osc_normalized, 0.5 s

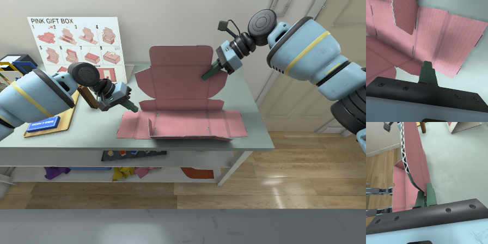R 634 -81 982, -4 71 -71, 100 1 -5, 2. L 586 202 854, 11 -48 -87, 0 88 -48, 0. Base. Head 0 53. Camera 194 0 1284, 60 0 -80, 0 -100 0

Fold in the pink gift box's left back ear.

[0.000, 0.000, 0.000, 0.000, 0.000, 0.000, 1.00, 0.383, -0.005, -0.015, -0.185, -0.066, 0.044, 1.00, 0.000, 0.000, 0.000, 0.000, 0.000]
